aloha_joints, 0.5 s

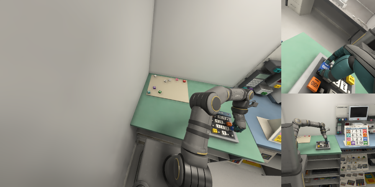R joints -3 57 -61 78 13 85 132, 357 -318 68, 1 -21 -98, -100 1 -1, 7, tips 13 26 104, 13 54 105, 5 37 53. Torso joints 470. Base. Camera 14 178 638, 62 17 -77, 26 -97 0
[-0.054, 0.994, -1.057, 1.370, 0.226, 1.489, 2.305, 0.09, 0.013, 0.026, 0.104, 0.013, 0.054, 0.105, 0.005, 0.037, 0.053, 0.470, 0.000, 0.000, 0.000]

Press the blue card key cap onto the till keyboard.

[-0.034, 1.051, -1.034, 1.339, 0.236, 1.502, 2.333, 0.00, 0.017, 0.055, 0.090, 0.018, 0.025, 0.091, 0.005, 0.037, 0.053, 0.470, 0.000, 0.000, 0.000]
